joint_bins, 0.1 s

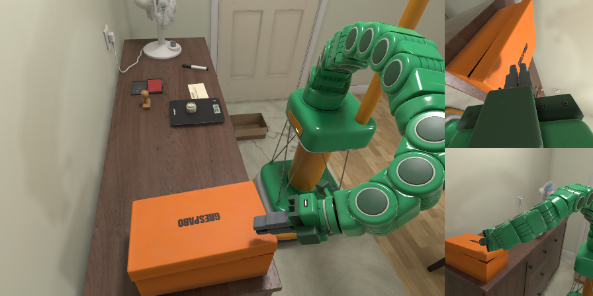R joints -65 19 -7 13 -52 28 18, 524 641 213, 81 -28 -51, 47 -19 86, 6. Camera 680 931 734, -15 -70 -69, -98 17 4

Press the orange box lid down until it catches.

128 126 133 129 132 125 116 1
